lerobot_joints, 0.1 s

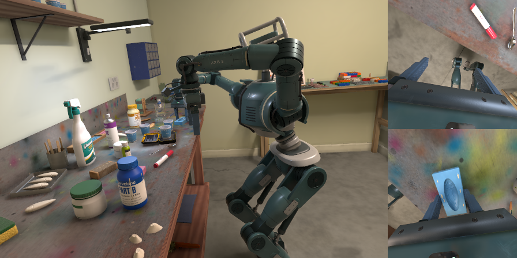R joints 133 66 -125 109 107 -90 -20, 410 -337 24, 0 0 -100, 85 -52 0, 53. L joints -23 138 38 99 134 -88 33, 416 274 148, 0 0 -100, 0 -100 0, 110. Torso joints 265. Base. Camera 514 1093 392, -11 -95 -29, -98 15 -10
{"right_j1.pos": 132.9, "right_j2.pos": 66.1, "right_j3.pos": -124.9, "right_j4.pos": 109.2, "right_j5.pos": 106.6, "right_j6.pos": -89.8, "right_j7.pos": -20.5, "right_grip.pos": 48, "left_j1.pos": -22.8, "left_j2.pos": 138.1, "left_j3.pos": 37.6, "left_j4.pos": 98.8, "left_j5.pos": 133.5, "left_j6.pos": -87.8, "left_j7.pos": 33.4, "left_grip.pos": 100, "t1.pos": 264.9, "forward.pos": 0.0, "left.pos": 0.0, "turn_left.pos": 0.0}

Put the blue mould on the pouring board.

{"right_j1.pos": 132.9, "right_j2.pos": 66.1, "right_j3.pos": -124.9, "right_j4.pos": 109.3, "right_j5.pos": 106.6, "right_j6.pos": -89.8, "right_j7.pos": -20.5, "right_grip.pos": 44, "left_j1.pos": -22.9, "left_j2.pos": 138.1, "left_j3.pos": 37.6, "left_j4.pos": 98.8, "left_j5.pos": 133.5, "left_j6.pos": -87.8, "left_j7.pos": 33.4, "left_grip.pos": 100, "t1.pos": 264.9, "forward.pos": 0.0, "left.pos": 0.1, "turn_left.pos": 0.0}
